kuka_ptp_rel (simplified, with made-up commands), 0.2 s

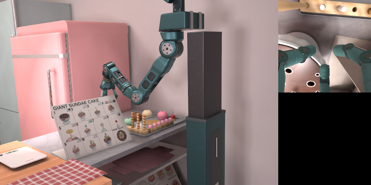R joints -9 32 105 -23 -102 -155, 552 27 199, 0 0 -100, -88 48 0, 35, tips 0 -26 152, 22 13 152, -23 13 152. Torso joints 751. Base. Camera -756 1314 563, 62 -76 -16, -78 -63 -4

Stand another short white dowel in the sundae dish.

PTP_REL {A1 4.13, A2 -5.36, A3 3.57, A4 2.59, A5 2.85, A6 -1.92}
GRIP(35.2)
